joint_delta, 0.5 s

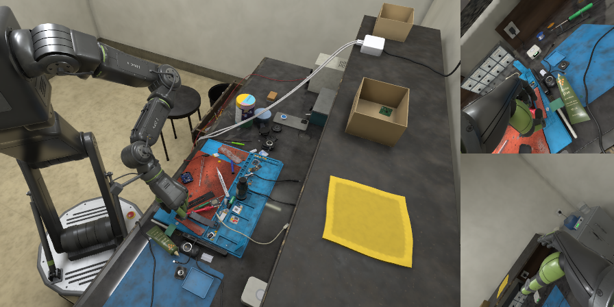R joints 37 30 -9 112 -108 51 -105, 534 -107 1246, 11 99 0, 99 -11 0, 96, tips 15 -12 123, 21 106 124, 4 106 125, -13 107 122, -28 104 102. L joints -27 52 -3 126 3 -71 76, 331 397 814, 6 3 -100, -79 -62 -6, 9, tips 17 -30 106, 18 -65 107, 6 -43 75, -10 -40 66, -21 -39 60. Torso joints 469. Camera 783 390 1578, -62 25 -74, 34 94 3

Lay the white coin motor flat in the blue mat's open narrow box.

R500500500501500500500500 L520505493466549510480501t500500500i500499500m500500500r501500500l500500500
